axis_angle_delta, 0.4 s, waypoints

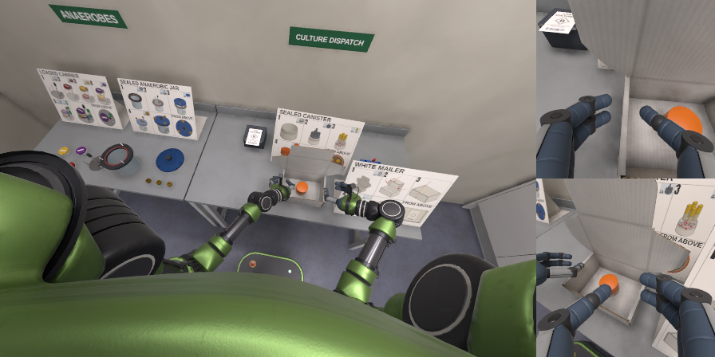R 464 -193 1041, 70 42 -57, 51 -86 0, 34, tips 0 -26 145, 12 26 146, -12 25 146. L 512 20 935, 77 1 -64, 1 -100 0, 34, tips 0 26 145, 12 -25 147, -12 -25 147. Base. Camera 93 11 1789, 44 8 -89, 18 -98 0

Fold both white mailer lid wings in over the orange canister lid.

right position: 0.0 0.0 0.0; gripper: 3.4; thumb: 0.0 0.0 0.0; index: 0.0 0.0 0.0; middle: 0.0 0.0 0.0
left position: 0.6 0.0 -3.8; gripper: 3.4; thumb: 0.0 0.0 0.0; index: 0.0 0.0 0.0; middle: 0.0 0.0 0.0
